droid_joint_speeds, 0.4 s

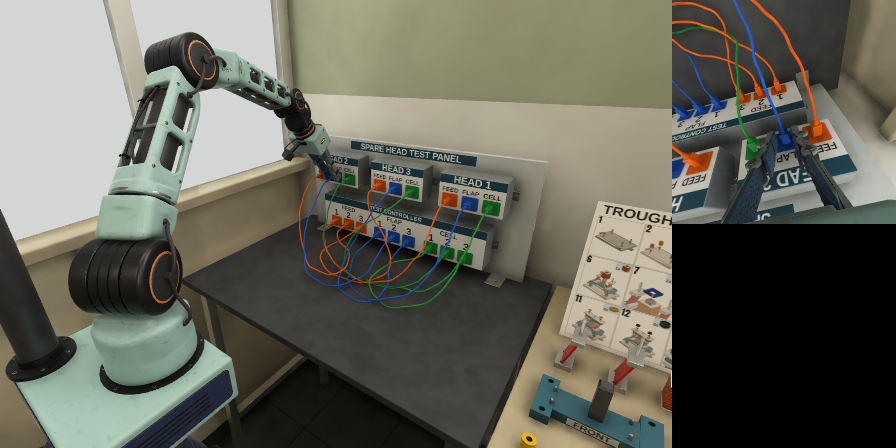R joints -32 38 -18 76 -2 35 22, 731 207 232, 57 0 -82, 0 100 0, 25. Torso joints 373. Base. Camera -134 -508 570, 71 57 -41, 62 -79 -3

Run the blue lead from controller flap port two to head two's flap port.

[-0.06, -0.14, -0.03, 0.15, -0.03, -0.01, 0.03, 0.82, 0.000, 0.000, 0.000, 0.000]
